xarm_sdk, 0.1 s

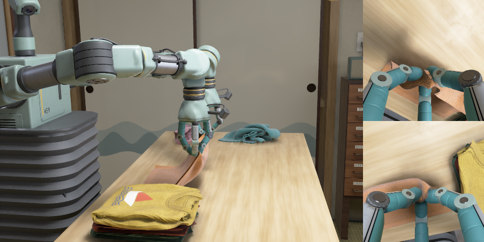R 585 -119 961, 0 0 -100, -74 -67 0, 4, tips 0 -11 144, 6 6 142, -11 3 144. L 587 111 962, 0 0 -100, 95 -31 0, 5, tips 0 12 144, 8 -5 143, -9 -3 143. Base. Camera 779 -1281 1290, -19 96 -20, 98 19 -3
right.set_servo_cartesian([585.4, -119.3, 961.0, -180.0, 0.1, -48.2])
right.set_gripper_position(27)
right.move_thumb(0.0, -11.0, 143.9)
right.move_index(5.6, 5.9, 142.5)
right.move_middle(-11.3, 2.6, 143.5)
left.set_servo_cartesian([586.6, 110.6, 961.9, -179.8, 0.2, 72.2])
left.set_gripper_position(28)
left.move_thumb(0.0, 11.8, 143.6)
left.move_index(8.1, -5.4, 143.1)
left.move_middle(-9.2, -2.7, 142.6)
base.move(0.0, 0.0, 0.0)

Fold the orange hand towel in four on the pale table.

right.set_servo_cartesian([605.0, -119.6, 941.2, -179.8, -0.1, -48.2])
right.set_gripper_position(46)
right.move_thumb(0.0, 6.2, 133.4)
right.move_index(-13.2, -7.9, 126.8)
right.move_middle(12.3, -7.0, 127.5)
left.set_servo_cartesian([606.2, 110.8, 942.0, -180.0, 0.1, 72.3])
left.set_gripper_position(40)
left.move_thumb(0.0, -4.6, 133.9)
left.move_index(-12.5, 7.1, 127.4)
left.move_middle(12.4, 7.0, 127.5)
base.move(0.0, -0.1, 0.0)
